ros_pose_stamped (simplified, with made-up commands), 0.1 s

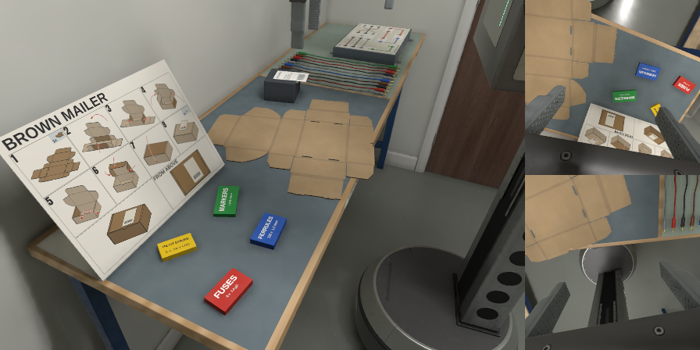R 370 -128 354, -1 0 -100, 0 -100 0, 110. L 492 318 378, 0 0 -100, 0 100 0, 110. Base. Camera 339 984 566, 27 -75 -60, -94 -33 -1
right_pose: {position: {x: 0.3700, y: -0.1281, z: 0.3536}, orientation: {x: -1.000, y: 0.000, z: 0.003, w: 0.000}}
right_gripper: {position: 0.1100}
left_pose: {position: {x: 0.4922, y: 0.3181, z: 0.3778}, orientation: {x: -0.001, y: -1.000, z: 0.000, w: 0.002}}
left_gripper: {position: 0.1100}
base: {forward: 0.0000, left: 0.0000, turn_left: 0.000}

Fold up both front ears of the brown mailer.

right_pose: {position: {x: 0.3650, y: -0.1277, z: 0.3557}, orientation: {x: -1.000, y: 0.000, z: 0.000, w: 0.000}}
left_pose: {position: {x: 0.4871, y: 0.3184, z: 0.3806}, orientation: {x: 0.000, y: -1.000, z: 0.000, w: -0.001}}
base: {forward: 0.0007, left: 0.0000, turn_left: 0.000}
